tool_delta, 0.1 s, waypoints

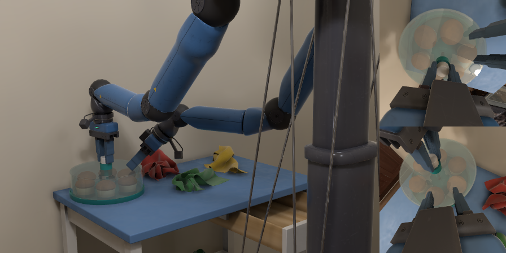R -195 480 1770, -69 71 13, 18 0 98, 50. L -288 464 1773, 0 100 0, 72 0 -69, 31. Base. Camera 1401, -1 20 98, 100 3 0

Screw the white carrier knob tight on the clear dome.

R497500502501500500501 L499500498500500542469 B500500500
